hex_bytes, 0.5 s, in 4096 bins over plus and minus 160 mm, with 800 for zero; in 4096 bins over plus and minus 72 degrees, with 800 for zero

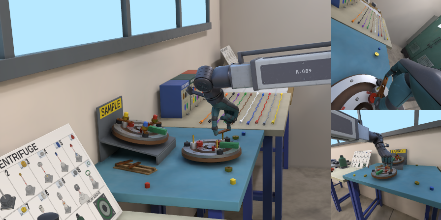R 191 428 1633, -1 100 0, 72 1 69, 33, tips 15 8 123, 15 80 123, 7 32 70, -8 28 65, -17 31 57. Base. Camera 1369, -1 21 98, 100 4 0

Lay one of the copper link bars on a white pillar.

80B8028B780480B808CF3800800800800800800800800800800800800800800800800800800
